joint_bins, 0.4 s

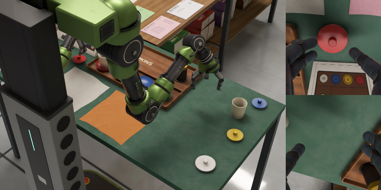R joints 5 11 110 -32 -95 -135, 534 -316 905, 0 0 -100, -49 87 0, 92, tips 0 -55 146, 12 54 147, -12 54 147. L joints 15 0 115 -38 -98 -119, 437 382 852, 0 -1 -100, 5 100 -1, 50, tips 0 34 146, 12 -33 147, -12 -33 147. Torso joints 606. Base. Camera -771 -979 2168, 58 45 -67, 61 -79 -1

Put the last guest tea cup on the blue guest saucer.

159 149 95 129 139 132 189 128 128 128 128 129 128 128 129 128 128 128 128 128 128 128 101 128 128 128 128 128 128 128 128 128 128 128 128 128
